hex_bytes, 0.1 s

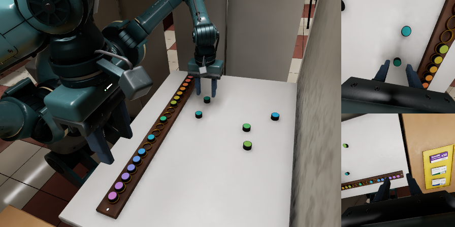R -117 252 249, 0 100 0, -40 0 -92, 44. L 67 488 695, -1 100 0, -91 -1 40, 44. Base. Camera 532, -8 63 77, 99 12 0

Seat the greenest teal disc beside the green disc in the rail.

8008008008008008009A37F8802814800800800988800800800
